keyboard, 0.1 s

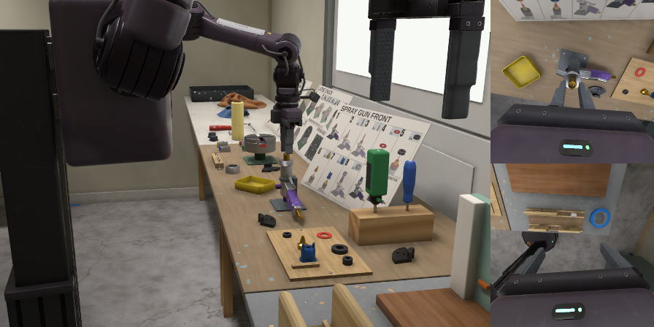R 163 63 489, 0 100 0, 29 0 -96, 110. L 117 332 1417, 0 100 0, 29 0 -96, 24. Base. Camera 505, 0 26 97, 100 1 0

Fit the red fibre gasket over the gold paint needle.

L> d1 r5 s1
